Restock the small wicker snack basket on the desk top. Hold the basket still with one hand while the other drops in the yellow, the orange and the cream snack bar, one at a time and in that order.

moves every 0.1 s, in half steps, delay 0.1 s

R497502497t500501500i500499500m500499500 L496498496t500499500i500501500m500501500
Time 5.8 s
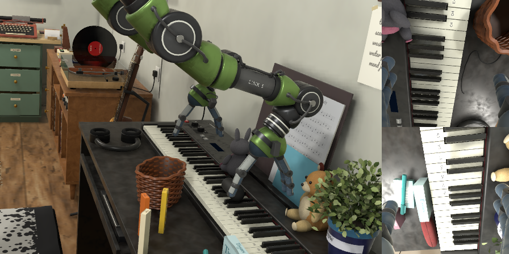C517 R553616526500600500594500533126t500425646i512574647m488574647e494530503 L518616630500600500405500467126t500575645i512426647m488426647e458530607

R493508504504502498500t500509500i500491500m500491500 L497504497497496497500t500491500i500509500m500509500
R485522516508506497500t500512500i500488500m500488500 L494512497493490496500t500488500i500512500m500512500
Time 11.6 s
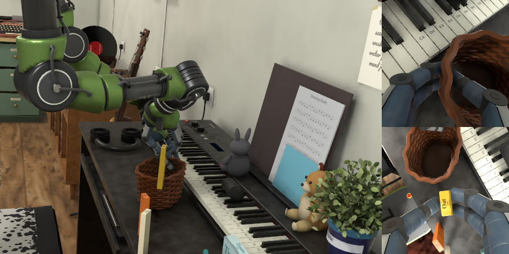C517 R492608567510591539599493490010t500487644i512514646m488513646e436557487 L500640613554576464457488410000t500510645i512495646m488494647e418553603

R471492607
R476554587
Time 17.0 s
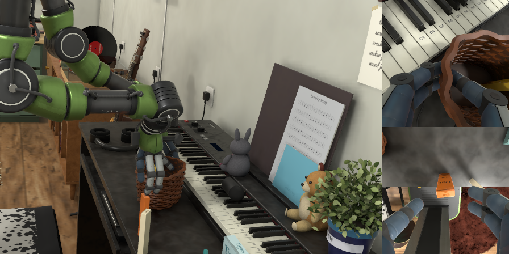C517 R485624540501600498542498409059t500461645i512538646m488538647e420556477 L500640613554576464457488410000t500510645i512495647m488494647e418553604

hold
R501520496t500508500i500492500m500492500
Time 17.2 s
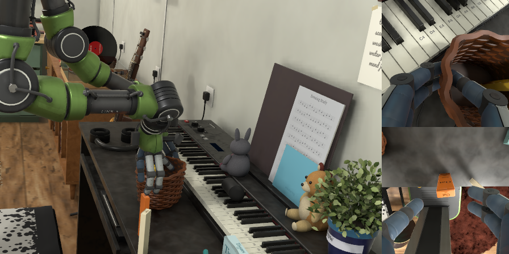C517 R485624540501600498541498409059t500461645i512538646m488538647e420556476 L500640613554576464457488410000t500510645i512495647m488494647e418553604

R500536494t500512500i500488500m500488500
R500550494t500512500i500488500m500488500
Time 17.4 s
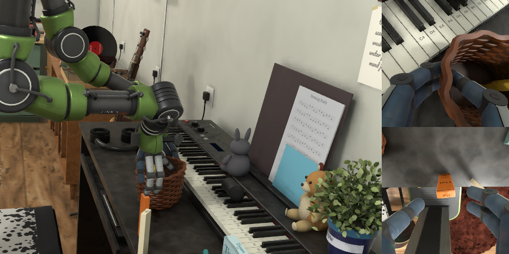C517 R485626540501600498542498409052t500465646i512534647m488534647e420556477 L500640613554576464457488410000t500510645i512495647m488494647e418553604

R501552496t500512500i500488500m500488500
R501546496
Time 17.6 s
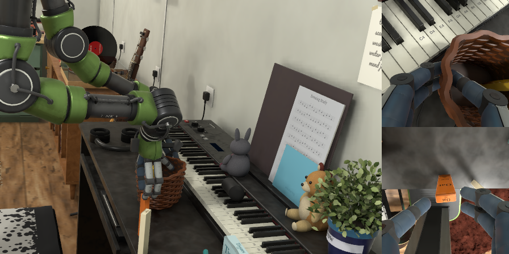C517 R485630540501600498542498409036t500473646i512527647m488526647e421556477 L500640613554576464457488410000t500510645i512495647m488494647e418553603

R501534496t500504499i500497499m500497499
R498520496t500501500i500497500m500499500
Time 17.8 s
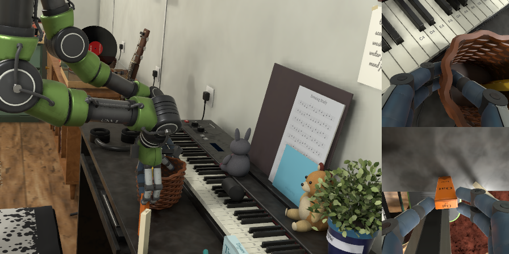C517 R485633540500600498542498409027t500478646i512522647m488522647e422556477 L500640613554576464457488410000t500510645i512495647m488494647e418553603

Rt500504499m500497499
Rt500507498i500495499m500494499
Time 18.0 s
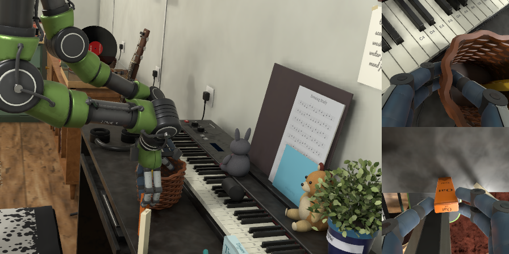C517 R485635540501600498542498409026t500478645i512521646m488522647e422556478 L500640613554576464457488410000t500510645i512495647m488494647e418553603

Rt500510497i500493498m500491498
R501504496
